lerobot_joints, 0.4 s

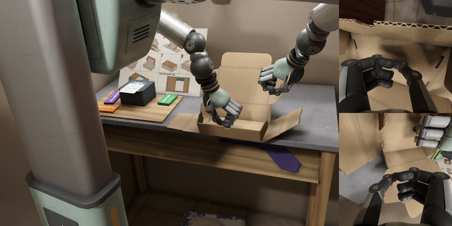R joints 71 73 -97 104 -38 7 16, 517 -301 135, 28 49 -83, -27 87 42, 0, tips 0 0 145, 23 11 109, 0 11 108, -23 11 108. L joints 77 -6 -122 80 -39 -14 90, 438 -169 17, 12 -32 -94, -8 94 -33, 0, tips 0 -1 144, 23 -11 108, 0 -12 108, -23 -11 108. Torso joints 839. Base. Camera -510 -555 594, 75 49 -45, 51 -86 -9
{"right_j1.pos": 71.5, "right_j2.pos": 73.2, "right_j3.pos": -97.1, "right_j4.pos": 104.0, "right_j5.pos": -37.9, "right_j6.pos": 7.2, "right_j7.pos": 16.3, "right_grip.pos": 0, "right_thumb_x.pos": 0.0, "right_thumb_y.pos": 0.4, "right_thumb_z.pos": 144.6, "right_index_x.pos": 23.0, "right_index_y.pos": 11.1, "right_index_z.pos": 108.6, "right_middle_x.pos": 0.0, "right_middle_y.pos": 11.2, "right_middle_z.pos": 108.3, "right_ring_x.pos": -23.0, "right_ring_y.pos": 11.1, "right_ring_z.pos": 108.5, "left_j1.pos": 76.7, "left_j2.pos": -6.3, "left_j3.pos": -121.5, "left_j4.pos": 80.5, "left_j5.pos": -38.9, "left_j6.pos": -14.5, "left_j7.pos": 90.0, "left_grip.pos": 0, "left_thumb_x.pos": 0.0, "left_thumb_y.pos": -1.1, "left_thumb_z.pos": 143.5, "left_index_x.pos": 23.0, "left_index_y.pos": -11.0, "left_index_z.pos": 108.3, "left_middle_x.pos": 0.0, "left_middle_y.pos": -11.6, "left_middle_z.pos": 108.1, "left_ring_x.pos": -23.0, "left_ring_y.pos": -11.1, "left_ring_z.pos": 108.3, "t1.pos": 838.6, "forward.pos": 0.0, "left.pos": 0.0, "turn_left.pos": 0.0}

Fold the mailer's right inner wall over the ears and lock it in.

{"right_j1.pos": 70.2, "right_j2.pos": 72.5, "right_j3.pos": -97.2, "right_j4.pos": 101.9, "right_j5.pos": -35.7, "right_j6.pos": 9.5, "right_j7.pos": 14.7, "right_grip.pos": 0, "right_thumb_x.pos": 0.0, "right_thumb_y.pos": -0.1, "right_thumb_z.pos": 144.6, "right_index_x.pos": 23.0, "right_index_y.pos": 11.0, "right_index_z.pos": 108.7, "right_middle_x.pos": 0.0, "right_middle_y.pos": 12.0, "right_middle_z.pos": 108.2, "right_ring_x.pos": -23.0, "right_ring_y.pos": 10.9, "right_ring_z.pos": 108.7, "left_j1.pos": 75.7, "left_j2.pos": -6.8, "left_j3.pos": -122.5, "left_j4.pos": 78.7, "left_j5.pos": -38.8, "left_j6.pos": -14.2, "left_j7.pos": 89.4, "left_grip.pos": 16, "left_thumb_x.pos": 0.0, "left_thumb_y.pos": 26.6, "left_thumb_z.pos": 152.9, "left_index_x.pos": 23.0, "left_index_y.pos": -11.5, "left_index_z.pos": 108.2, "left_middle_x.pos": 0.0, "left_middle_y.pos": -11.6, "left_middle_z.pos": 108.4, "left_ring_x.pos": -23.0, "left_ring_y.pos": -11.5, "left_ring_z.pos": 108.2, "t1.pos": 837.5, "forward.pos": 0.1, "left.pos": 0.0, "turn_left.pos": 0.0}
